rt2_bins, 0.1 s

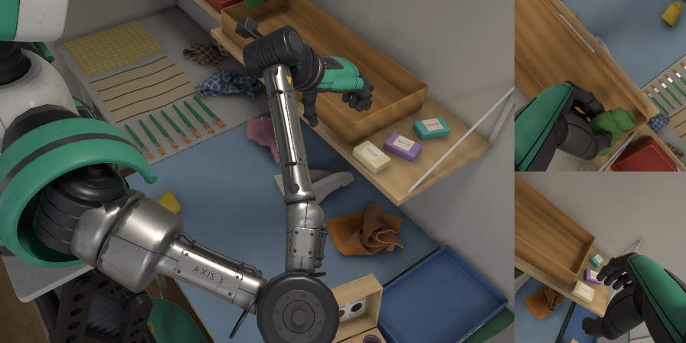R 440 -203 540, 18 -1 -98, 98 0 18, 60, tips 15 9 124, 21 84 125, 4 84 125, -13 85 121, -27 87 109. L 573 244 527, 14 67 -73, 0 74 68, 17, tips 16 -31 123, 21 -63 125, 4 -64 124, -12 -60 122, -28 -62 109. Base. Camera -26 -653 1092, 38 55 -75, 83 -56 1

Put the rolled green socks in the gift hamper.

0 128 128 128 128 128 128 96 128 128 128 128 128 128 128 128 128 128 128 128 128 128 128 130 129 124 133 129 132 247 128 128 128 128 128 128 128 128 128 128 128 128 128 128 128 128 128 128
